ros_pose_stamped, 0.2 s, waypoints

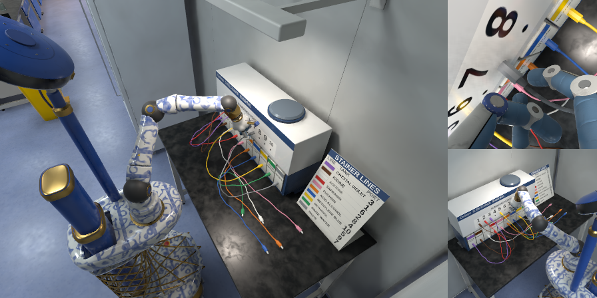R 645 60 1052, 45 3 -89, -89 -4 -45, 27, tips 0 28 101, 17 5 143, -17 7 145. Base. Camera 114 -739 1892, 31 64 -70, 88 -47 -3
pose: {position: {x: 0.6454, y: 0.0600, z: 1.0516}, orientation: {x: -0.705, y: 0.671, z: -0.156, w: 0.169}}
gripper: {position: 0.0271}
thumb: {thumb_x: 0.0000, thumb_y: 0.0279, thumb_z: 0.1005}
index: {index_x: 0.0174, index_y: 0.0048, index_z: 0.1429}
middle: {middle_x: -0.0173, middle_y: 0.0068, middle_z: 0.1451}
base: {forward: 0.0000, left: 0.0000, turn_left: 0.000}

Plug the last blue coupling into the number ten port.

pose: {position: {x: 0.6454, y: 0.0599, z: 1.0516}, orientation: {x: -0.705, y: 0.671, z: -0.156, w: 0.169}}
gripper: {position: 0.0226}
thumb: {thumb_x: 0.0000, thumb_y: 0.0279, thumb_z: 0.1015}
index: {index_x: 0.0124, index_y: 0.0058, index_z: 0.1459}
middle: {middle_x: -0.0133, middle_y: 0.0068, middle_z: 0.1461}
